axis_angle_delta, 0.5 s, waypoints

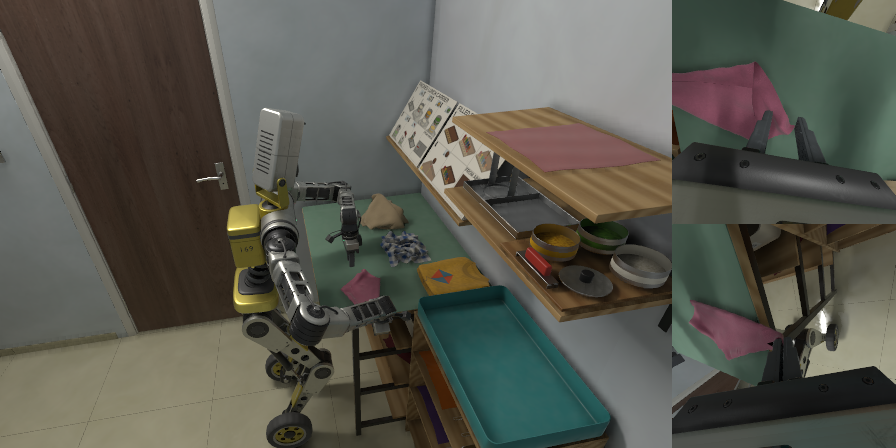R 336 -275 811, 0 53 -85, 0 -85 -53, 2. L 311 13 873, 0 0 -100, 0 100 0, 33. Base. Camera 93 -1208 1826, 11 84 -53, 99 -16 -5

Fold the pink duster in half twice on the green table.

right position: 0.0 0.0 0.0; rotation: 0.99 0.13 0.03 0.1; gripper: 0.0
left position: 0.0 -2.5 -1.1; rotation: -0.02 0.04 1.00 1.3
base: 0.0 0.0 0.0
